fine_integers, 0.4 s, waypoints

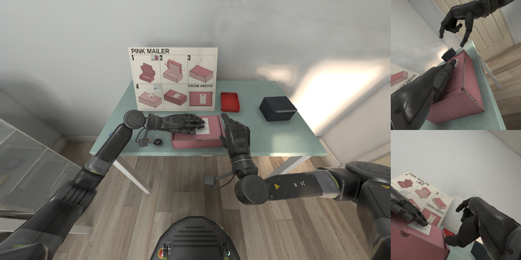R 462 -100 908, 87 14 -48, 48 1 88, 46, tips 15 5 124, 15 90 126, 6 44 74, -10 40 66, -22 39 60. L 504 46 798, 10 -41 -91, -21 88 -42, 25, tips 56 -104 75, 26 -141 100, -2 -147 108, -19 -140 102, -40 -123 85. Base. Head 0 42. Camera 150 0 1270, 63 0 -77, 0 -100 0
46171,-10044,90786,15263,16715,10476,4647,1485,512,12448,1520,8967,12556,637,4351,7421,-959,4026,6563,-2166,3943,5970,50445,4616,79842,-3483,29970,-6551,2498,5562,-10394,7452,2626,-14074,10047,-170,-14711,10821,-1909,-14042,10184,-4004,-12298,8527,0,0,0,1,7319

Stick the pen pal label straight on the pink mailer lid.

48427,-17446,93426,15461,19422,8866,6978,1486,-1091,12299,1517,10554,12362,634,4353,7405,-961,4052,6518,-2153,3944,5981,49959,4490,78292,-3339,30100,-6440,2673,5637,-10403,7451,2656,-14409,9602,86,-14686,10905,-1774,-14359,9911,-4007,-12365,8457,-13,-2,-3,-2,7314
